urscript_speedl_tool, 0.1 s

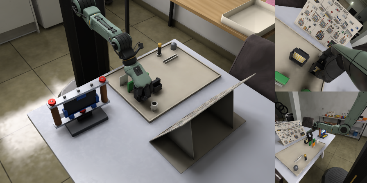R 25 958 934, -2 100 3, 62 3 -78, 26, tips 20 34 148, 31 79 150, 8 79 150, -13 48 74. Base. Camera 1778, 0 71 70, 100 -1 0

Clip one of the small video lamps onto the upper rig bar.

speedl(in_tool([0.000, 0.000, 0.000, 0.00, 0.00, 0.00]), a=5)
rq_move(231)
set_thumb([0.000, 0.000, 0.000])
set_index([0.000, 0.000, 0.000])
set_middle([0.000, 0.000, 0.000])
set_ring([0.000, 0.011, -0.019])
set_base([0.000, 0.000, 0.00])
